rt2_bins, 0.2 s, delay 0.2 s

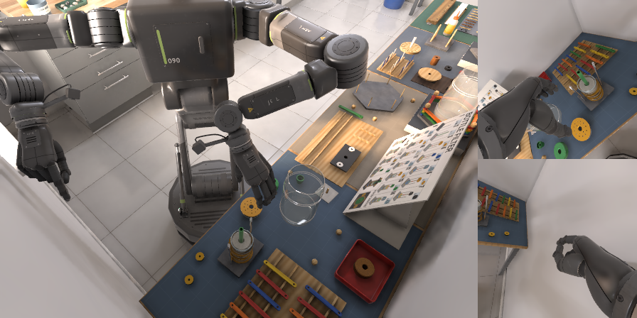R 438 -302 312, 17 4 -98, 96 21 17, 0, tips 32 78 95, 29 110 122, 6 40 64, -10 37 59, -22 37 54. L 451 149 204, 1 1 -100, -85 -53 -1, 86, tips 14 4 124, 21 -97 126, 4 -97 125, -13 -98 121, -28 -98 106. Base. Camera 865 92 893, -61 4 -79, 9 100 -2

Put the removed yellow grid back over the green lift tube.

0 128 128 128 128 128 128 255 128 128 128 128 128 128 128 128 128 128 128 128 128 128 128 121 130 92 128 128 124 28 128 128 128 128 128 128 128 128 128 128 128 128 128 128 128 128 128 128
